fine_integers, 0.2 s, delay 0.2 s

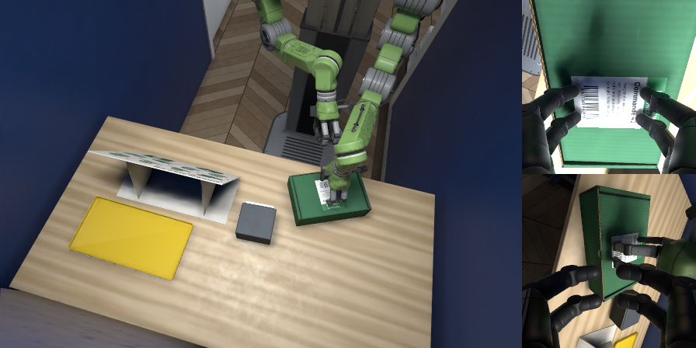R 416 65 177, 56 26 -78, 71 33 62, 15, tips 19 -16 131, 18 15 130, -18 16 130, -18 -16 130. L 536 120 93, 1 0 -100, 91 42 1, 70, tips 18 43 145, 18 -43 146, -18 -43 146, -18 42 145. Base. Camera 1019 -11 1101, -42 -10 -90, -27 96 2
41603,6512,17658,14432,22515,7836,1512,1851,-1579,13052,1842,1533,13017,-1842,1569,13031,-1842,-1625,13019,53605,12018,9271,16880,26369,86,6989,1807,4324,14541,1842,-4265,14559,-1842,-4280,14560,-1842,4221,14492,0,0,0

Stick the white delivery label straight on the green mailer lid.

41827,6523,17535,14448,22529,7823,1512,1852,-1575,13052,1842,1542,13010,-1842,1578,13025,-1842,-1632,13012,53618,12029,11960,16959,26443,-44,6954,1887,4328,14543,1842,-4270,14517,-1842,-4316,14494,-1842,4344,14538,7,-14,-5
